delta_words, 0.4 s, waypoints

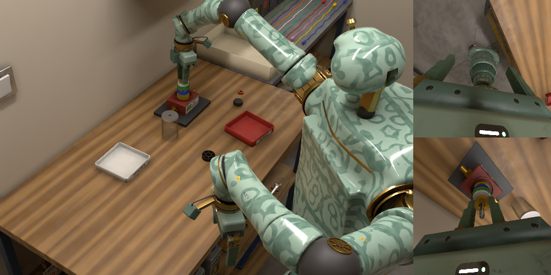R -41 977 1482, -2 100 -1, 47 0 -88, 29. L 79 882 694, 0 100 0, -22 0 98, 110. Base. Camera 1118, 3 64 76, 100 -4 0

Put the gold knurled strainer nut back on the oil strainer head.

R right 1 down 1 away 4 cw 50 tipright 1 close 12 L away 1 tipaway 0 B500500500
